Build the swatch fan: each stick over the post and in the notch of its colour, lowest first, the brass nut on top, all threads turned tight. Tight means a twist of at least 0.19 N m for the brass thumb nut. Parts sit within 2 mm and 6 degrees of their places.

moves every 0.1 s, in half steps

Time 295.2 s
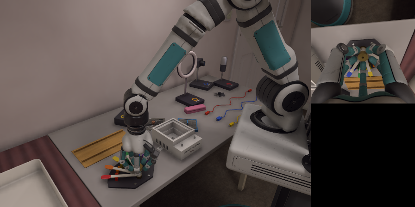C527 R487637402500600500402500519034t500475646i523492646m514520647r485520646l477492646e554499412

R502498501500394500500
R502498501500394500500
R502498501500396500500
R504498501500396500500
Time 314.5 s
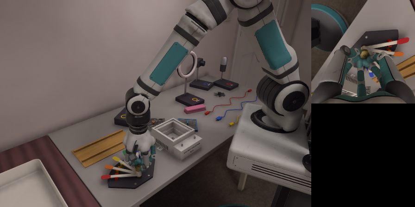C527 R488637404500600501449499586013t500480647i513513640m496512640r488502641l489491644e555498412

R494504494498508499500t500518489i481488492m501484492r515493490l517513486
R494504494498520499500t500519488i480489491r516492489l518513485
R494504494497546501500m500483491
R494506494497580501500
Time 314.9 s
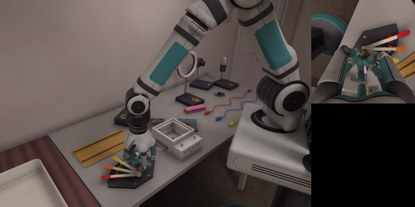C527 R488637403500600501472499596013t500480647i513513640m497512640r489504642l489493644e555498412

R492506493497580501500
R491506495497554501500
R491506497497528501500i481489491r514491489l516510488
Rt500515492i483489494m500484493r512493492l513509492
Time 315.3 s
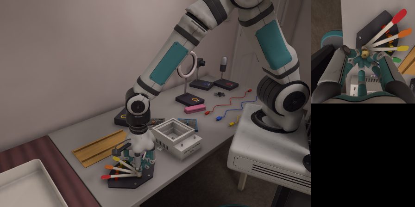C527 R488637403501600500506500600012t500482645i513513640m498513641r491505642l491494642e555498412

R490508499499504502500
Ri482489492m499483491r512492491l513508491
hold
Ri483491492m497484491r511491491
Rt500507496i492498496m499493496r506496496l506504496
Rt500500499i500500501m500500501r500500501l501500500
